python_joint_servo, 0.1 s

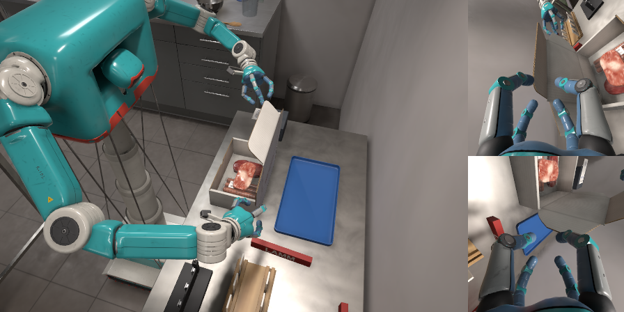R joints 35 38 -27 67 100 -62 -35, 565 -218 191, 26 79 -56, 69 25 68, 46, tips 0 -30 123, 29 0 123, 0 29 123, -29 0 123. L joints 27 57 -40 107 107 -21 17, 495 163 293, 49 -83 -26, -84 -38 -38, 43, tips 0 28 124, 33 0 122, 0 -29 123, -26 0 123. Torso joints 660. Base. Camera 641 -674 915, -19 66 -73, 96 27 0
right.servo_j([0.619, 0.660, -0.473, 1.177, 1.737, -1.080, -0.611])
right.gripper.move(0.046)
right.move_thumb(0.000, -0.030, 0.123)
right.move_index(0.029, 0.000, 0.123)
right.move_middle(0.000, 0.029, 0.123)
right.move_ring(-0.029, 0.000, 0.123)
left.servo_j([0.470, 0.988, -0.701, 1.873, 1.867, -0.364, 0.305])
left.gripper.move(0.043)
left.move_thumb(0.000, 0.028, 0.124)
left.move_index(0.033, 0.000, 0.122)
left.move_middle(0.000, -0.029, 0.123)
left.move_ring(-0.026, 0.000, 0.123)
torso.move(0.660)
base.move(0.000, 0.000, 0.000)

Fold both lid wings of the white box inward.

right.servo_j([0.621, 0.659, -0.473, 1.174, 1.737, -1.080, -0.613])
right.move_index(0.030, 0.000, 0.123)
right.move_middle(0.000, 0.030, 0.123)
right.move_ring(-0.030, 0.000, 0.123)
left.servo_j([0.408, 1.008, -0.576, 1.818, 1.985, -0.540, 0.124])
left.gripper.move(0.047)
left.move_thumb(0.000, 0.030, 0.123)
left.move_index(0.030, 0.000, 0.123)
left.move_middle(0.000, -0.030, 0.123)
left.move_ring(-0.030, 0.000, 0.123)
